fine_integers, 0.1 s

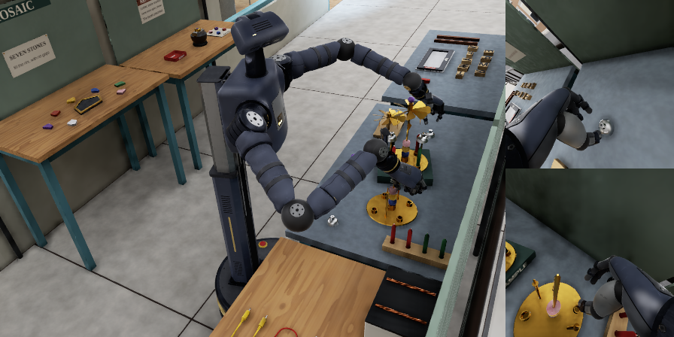R 575 -159 143, 0 28 -96, 100 -4 -1, 37, tips 15 21 124, 23 73 126, 6 73 125, -10 40 66, -22 39 59. L 676 401 80, 0 0 -100, -87 -49 0, 23, tips 15 -21 125, 15 -73 126, 7 -44 74, -10 -41 66, -21 -40 59. Base. Camera 503 -1385 1103, -28 76 -58, 96 27 -11
57512,-15919,14327,-21040,-20268,-2923,3686,1509,2090,12443,2345,7266,12567,625,7286,12538,-996,4041,6561,-2163,3944,5910,67610,40103,8033,27083,-15884,67,2297,1548,-2056,12471,1537,-7335,12588,659,-4371,7371,-967,-4064,6640,-2102,-3951,5906,0,0,0

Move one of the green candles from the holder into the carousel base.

60158,-19914,14082,-23101,-19015,-2534,3678,1495,2104,12443,2342,7273,12565,622,7321,12536,-1003,4014,6584,-2087,3907,5915,67615,40108,8039,27082,-15883,66,2313,1556,-2134,12472,1536,-7328,12586,659,-4408,7302,-970,-4068,6596,-2078,-3954,5909,-10,0,2
